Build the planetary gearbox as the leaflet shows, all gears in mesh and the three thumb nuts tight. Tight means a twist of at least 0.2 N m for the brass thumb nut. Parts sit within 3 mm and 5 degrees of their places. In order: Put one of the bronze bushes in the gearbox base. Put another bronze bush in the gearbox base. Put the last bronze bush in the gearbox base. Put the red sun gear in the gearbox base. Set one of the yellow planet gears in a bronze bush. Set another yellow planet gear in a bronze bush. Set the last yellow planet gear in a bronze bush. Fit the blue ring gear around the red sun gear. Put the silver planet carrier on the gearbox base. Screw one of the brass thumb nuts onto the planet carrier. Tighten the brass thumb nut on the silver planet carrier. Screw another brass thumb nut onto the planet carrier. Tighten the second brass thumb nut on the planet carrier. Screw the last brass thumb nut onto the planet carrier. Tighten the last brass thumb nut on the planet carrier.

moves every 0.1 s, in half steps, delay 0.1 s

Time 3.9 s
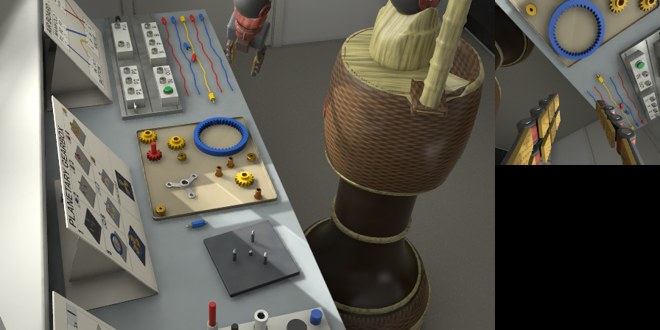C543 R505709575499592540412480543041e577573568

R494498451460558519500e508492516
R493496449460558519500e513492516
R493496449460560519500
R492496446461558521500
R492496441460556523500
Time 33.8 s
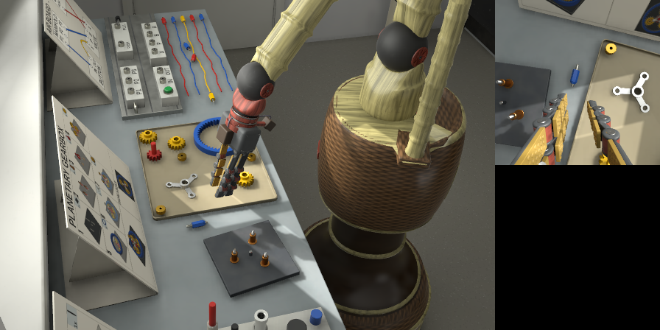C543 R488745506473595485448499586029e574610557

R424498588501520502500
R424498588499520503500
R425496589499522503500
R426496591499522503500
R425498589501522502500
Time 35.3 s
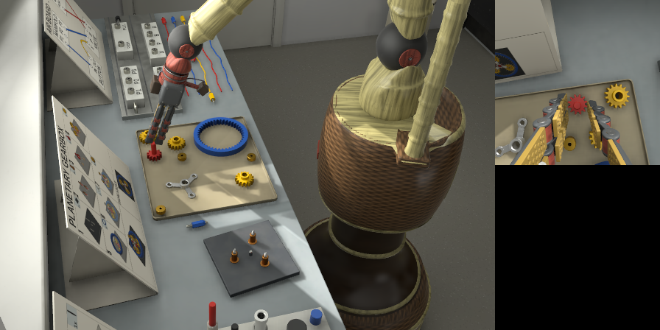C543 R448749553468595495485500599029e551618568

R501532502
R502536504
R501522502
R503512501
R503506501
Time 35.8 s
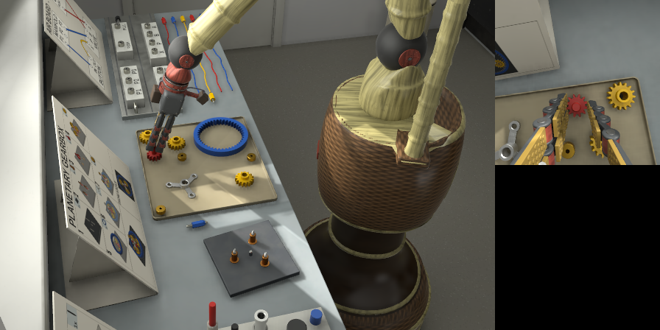C543 R448757553468595495485500599029e548622568

hold
hold
R501496502501500502471
hold
hold
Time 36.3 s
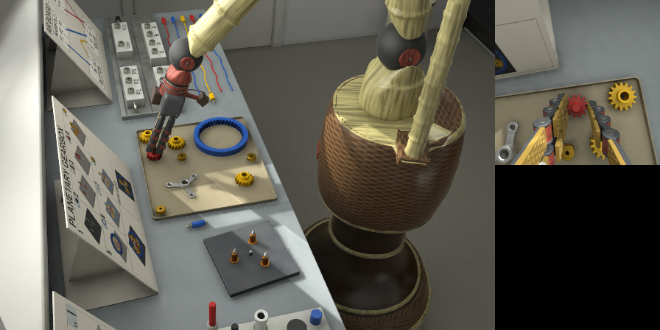C543 R448757553467594495485500599029e548622568

hold
hold
hold
hold
hold
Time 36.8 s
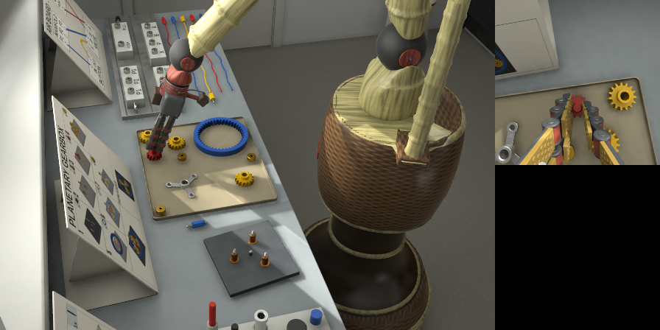C543 R448757553467594495485500599013e548622568

hold
hold
hold
hold
R503468501
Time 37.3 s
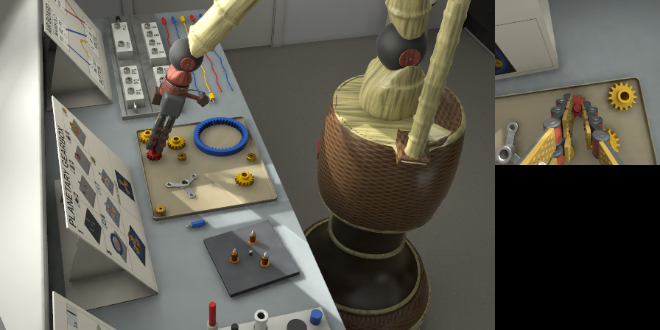C543 R448757553467594495485500599012e548622568

R505440497498498501500
R519420481498490501500
R535424459499484498500
R550444435502482499500
R562472420502480499500
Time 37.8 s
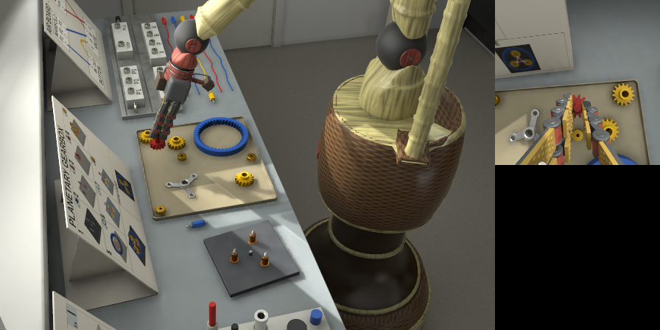C543 R456741542468594492474499597012e559613567

R568490414499480498500
R570496413497480499500
R570498413497478499500
R570498413499478498500
R570496413499480498500
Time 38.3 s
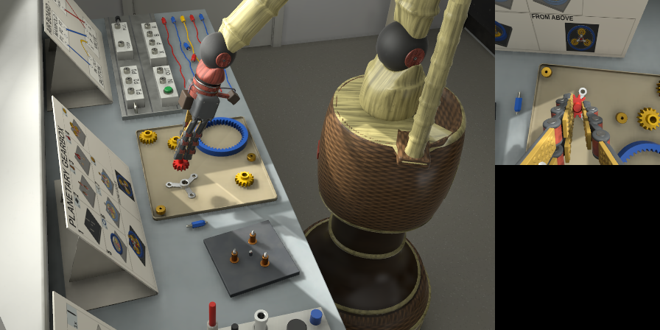C543 R472740521470594487458499591012e569609561

R570498413500480500500
R570498413498480501500
R570496411497478499500
R571498413499478498500
R570498413499480498500
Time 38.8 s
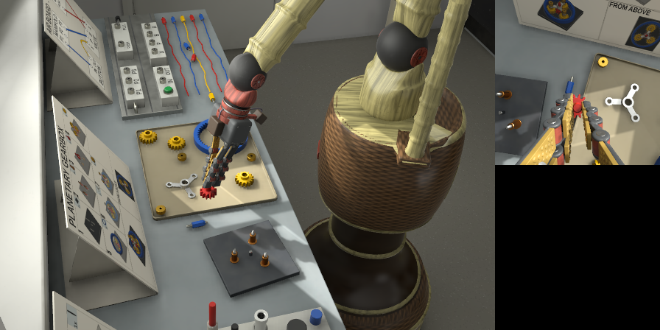C543 R491740495472594482441498580012e575608555

R569498412499480498500
R569496412497480499500
R567498417497480499500
R562502424499480498500
R550510440499484498500
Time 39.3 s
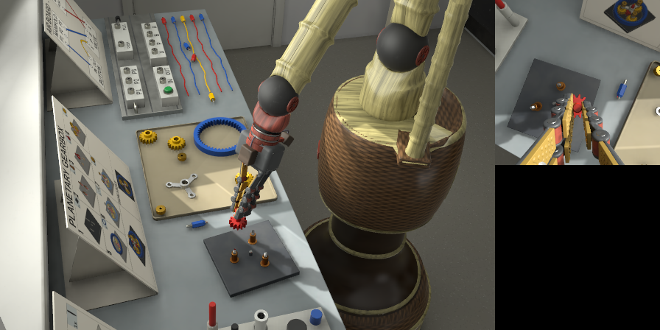C543 R507741474476594478428498570012e579609548

R535516459497488499500
R518510479
R508502494
hold
hold
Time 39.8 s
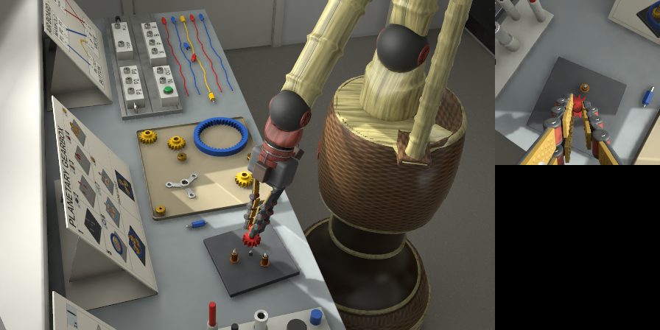C543 R511743468478594475425499566012e579610545

R503512501504500503500
R504526500505500504500
R504532500
R504526503501500502500
R503520505
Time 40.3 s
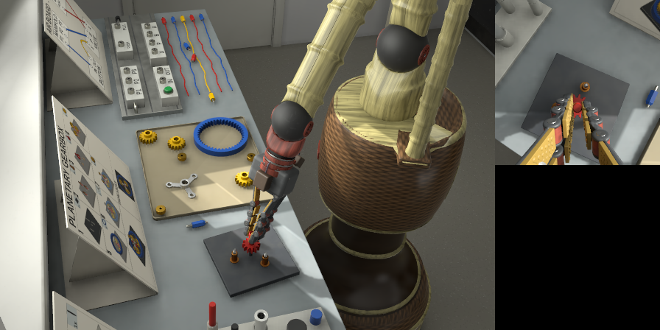C543 R511750468476594478425496566012e577613542

R502514504
R501510502
R503512501
R504512503
R502508504
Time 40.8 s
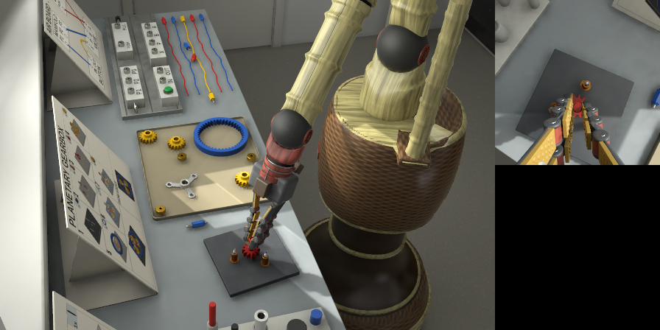C543 R511754468476594477425496566012e576615540

hold
hold
hold
R504498503500500500512
hold
hold
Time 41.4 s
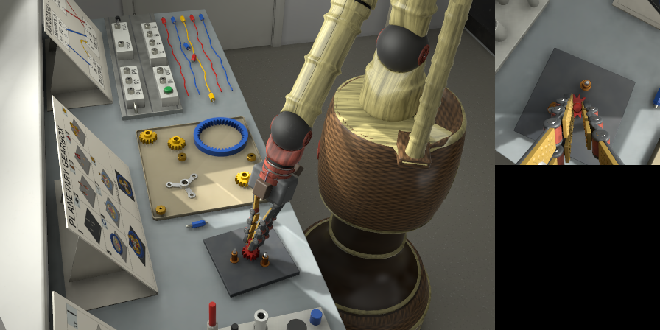C543 R511755468476594477425497566012e576615540

hold
hold
hold
hold
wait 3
R500470504
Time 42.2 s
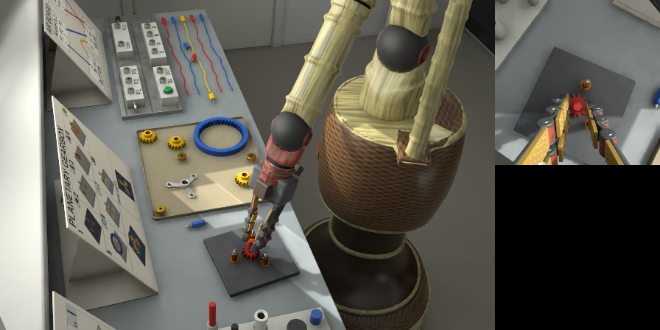C543 R512755468476594477425497566024e576615540

R500444513500504500514
R499432541500510500500
R497442572501514497500
R493462594501516497500
R492482604503518496500
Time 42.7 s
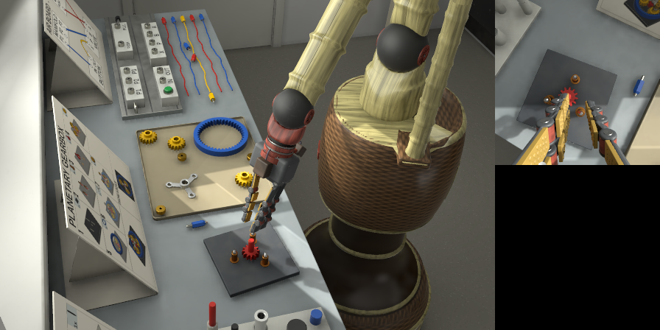C543 R511742479475595479430497571024e582607552

R492494608503518496500
R492496608503518496500
R494498609501518497500
R494498609501518497500
R493504610503518496500
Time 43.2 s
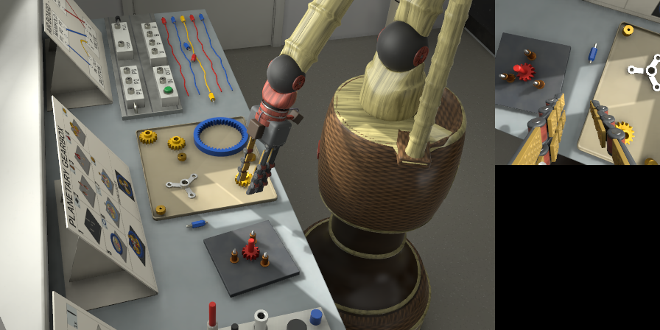C543 R509742508475595483442500582038e588603565

R493514606503518496500
R493536590503518496500
R495554568504516498500
R501560540504514498500
R502552517502510499500
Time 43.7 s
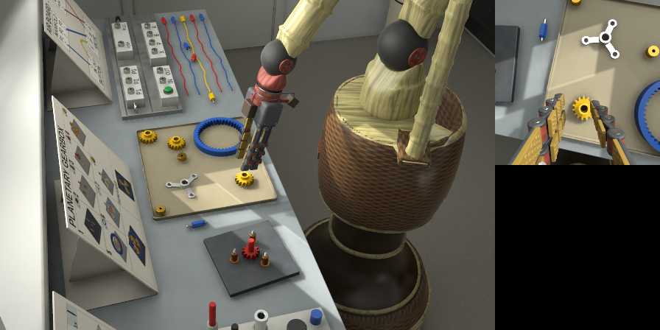C543 R507751530476596487455501589038e584605567

R503530505
R502508504501502502500
hold
hold
R501508502
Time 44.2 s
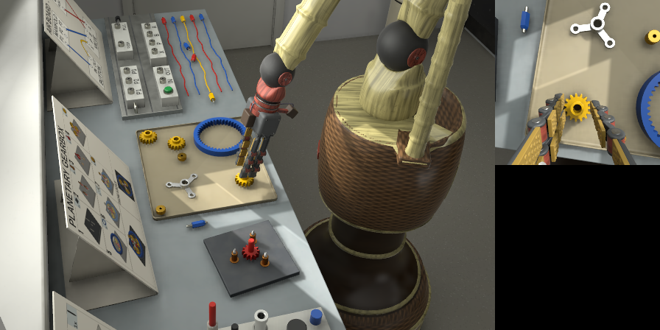C543 R507756531476596489458500591038e582607566

R501518502
R503518501
R501510502500500500500
R501506502
R503504501
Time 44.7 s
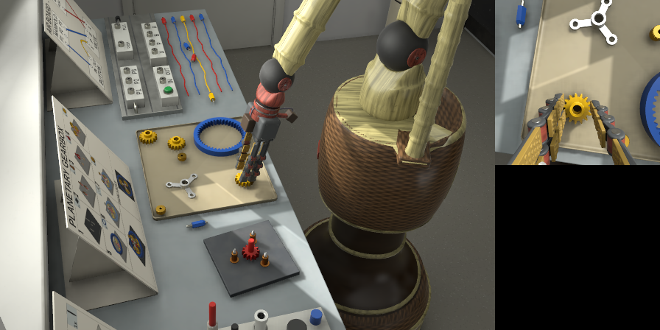C543 R507760531476596489458500591038e579609564

R503502501
hold
hold
R501496502500500500462
hold
hold
